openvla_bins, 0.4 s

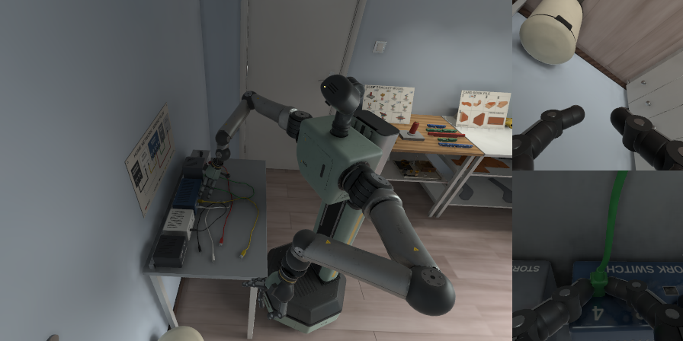R -280 82 1414, -49 72 50, 12 62 -78, 7, tips 0 -12 143, 23 78 145, 0 13 146, -23 79 145. L 34 453 838, -39 85 35, 61 53 -59, 22, tips 0 20 145, 23 -102 129, 0 -19 146, -23 -102 129. Base. Camera 1016, 5 -78 -63

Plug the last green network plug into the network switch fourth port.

136 129 129 128 129 127 0 128 111 140 128 128 128 128 153 152 128 128 128 127 128 128 128 128 128 45 128 128 128 128 128 128 128 128 128 128 128 128 128 128 128
